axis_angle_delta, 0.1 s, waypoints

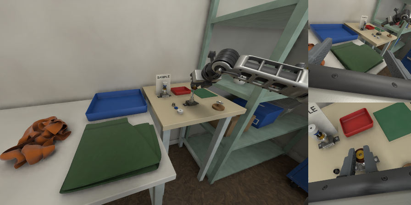R 525 -417 120, 74 -22 -64, -28 -96 0, 17. L 290 257 183, 64 -76 -7, -76 -65 2, 110. Base. Camera 125 -33 300, 81 -32 -49, -36 -93 0

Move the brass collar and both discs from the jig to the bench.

right position: 3.5 6.2 -0.8; rotation: -0.01 -0.03 1.00 7.5; gripper: 0.0
left position: -0.1 0.1 0.0
base: 0.0 0.0 0.0
